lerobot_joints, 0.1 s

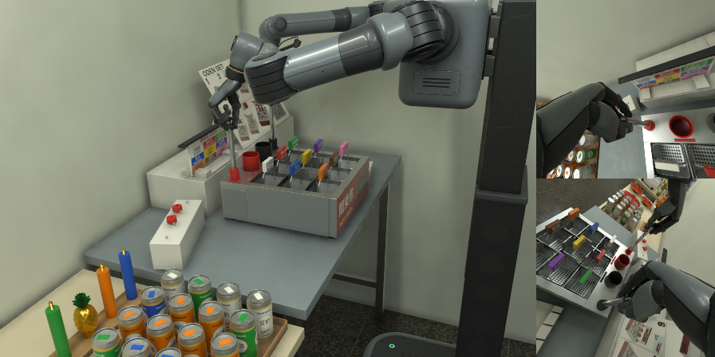R joints 58 60 -56 92 97 -73 -44, 592 -207 298, -4 -23 -97, 12 96 -23, 2, tips 15 36 123, 25 59 125, 6 50 123, -14 42 57. L joints 64 42 -68 101 51 -91 95, 595 63 298, -21 -9 -97, -88 -41 23, 0, tips 16 -39 123, 25 -62 124, 6 -46 120, -13 -42 57. Torso joints 787. Base. Camera -80 1285 741, 39 -83 -40, -91 -40 -5
{"right_j1.pos": 58.3, "right_j2.pos": 60.4, "right_j3.pos": -55.7, "right_j4.pos": 92.3, "right_j5.pos": 96.9, "right_j6.pos": -73.0, "right_j7.pos": -43.8, "right_grip.pos": 2, "right_thumb_x.pos": 15.4, "right_thumb_y.pos": 35.6, "right_thumb_z.pos": 123.1, "right_index_x.pos": 24.5, "right_index_y.pos": 58.5, "right_index_z.pos": 124.9, "right_middle_x.pos": 5.6, "right_middle_y.pos": 50.3, "right_middle_z.pos": 122.5, "right_ring_x.pos": -13.5, "right_ring_y.pos": 42.4, "right_ring_z.pos": 56.6, "left_j1.pos": 64.4, "left_j2.pos": 42.0, "left_j3.pos": -68.0, "left_j4.pos": 101.0, "left_j5.pos": 51.4, "left_j6.pos": -90.5, "left_j7.pos": 95.1, "left_grip.pos": 0, "left_thumb_x.pos": 15.6, "left_thumb_y.pos": -38.8, "left_thumb_z.pos": 122.8, "left_index_x.pos": 24.9, "left_index_y.pos": -61.8, "left_index_z.pos": 124.2, "left_middle_x.pos": 5.6, "left_middle_y.pos": -46.2, "left_middle_z.pos": 120.3, "left_ring_x.pos": -13.5, "left_ring_y.pos": -42.1, "left_ring_z.pos": 56.5, "t1.pos": 786.9, "forward.pos": 0.0, "left.pos": 0.0, "turn_left.pos": 0.0}

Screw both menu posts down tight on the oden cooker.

{"right_j1.pos": 55.8, "right_j2.pos": 64.3, "right_j3.pos": -56.7, "right_j4.pos": 99.3, "right_j5.pos": 87.2, "right_j6.pos": -65.1, "right_j7.pos": -14.7, "right_grip.pos": 0, "right_thumb_x.pos": 21.4, "right_thumb_y.pos": 62.6, "right_thumb_z.pos": 111.1, "right_index_x.pos": 23.5, "right_index_y.pos": 40.6, "right_index_z.pos": 116.9, "right_middle_x.pos": 5.6, "right_middle_y.pos": 45.3, "right_middle_z.pos": 119.5, "right_ring_x.pos": -13.4, "right_ring_y.pos": 43.4, "right_ring_z.pos": 56.1, "left_j1.pos": 63.6, "left_j2.pos": 46.6, "left_j3.pos": -67.7, "left_j4.pos": 102.9, "left_j5.pos": 54.1, "left_j6.pos": -77.2, "left_j7.pos": 67.3, "left_grip.pos": 0, "left_thumb_x.pos": 21.5, "left_thumb_y.pos": -68.5, "left_thumb_z.pos": 108.6, "left_index_x.pos": 23.9, "left_index_y.pos": -43.8, "left_index_z.pos": 117.3, "left_middle_x.pos": 5.6, "left_middle_y.pos": -39.9, "left_middle_z.pos": 116.4, "left_ring_x.pos": -13.4, "left_ring_y.pos": -42.2, "left_ring_z.pos": 56.3, "t1.pos": 786.8, "forward.pos": 0.0, "left.pos": 0.0, "turn_left.pos": 0.0}
